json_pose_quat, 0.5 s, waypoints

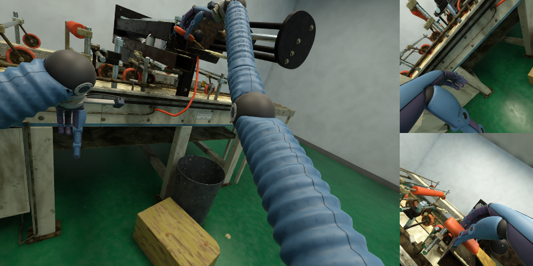R 1070 -539 1174, 47 23 -85, 85 16 51, 26, tips 16 24 145, 24 65 143, 6 64 143, -10 63 138. L 818 -110 784, 0 0 -100, -100 0 0, 116, tips 15 27 139, 23 -111 142, 6 -111 142, -11 -112 137. Head -39 2. Camera 265 -60 1091, 69 -63 -36, -57 -78 26
{"right": {"position": [1.070, -0.539, 1.174], "rotation": [0.113, 0.601, 0.752, 0.245], "gripper": 0.026, "thumb": [0.016, 0.024, 0.145], "index": [0.024, 0.065, 0.143], "middle": [0.006, 0.064, 0.143], "ring": [-0.010, 0.063, 0.138]}, "left": {"position": [0.818, -0.110, 0.784], "rotation": [0.000, -0.707, 0.707, 0.002], "gripper": 0.116, "thumb": [0.015, 0.027, 0.139], "index": [0.023, -0.111, 0.142], "middle": [0.006, -0.111, 0.142], "ring": [-0.011, -0.112, 0.137]}, "head": [-0.679, 0.035]}

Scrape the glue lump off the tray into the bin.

{"right": {"position": [1.073, -0.524, 1.173], "rotation": [0.102, 0.582, 0.758, 0.277], "gripper": 0.011, "thumb": [0.015, 0.057, 0.141], "index": [0.020, 0.042, 0.134], "middle": [0.006, 0.053, 0.139], "ring": [-0.010, 0.054, 0.135]}, "left": {"position": [0.818, -0.110, 0.785], "rotation": [0.000, -0.707, 0.707, 0.001]}, "head": [-0.679, 0.037]}
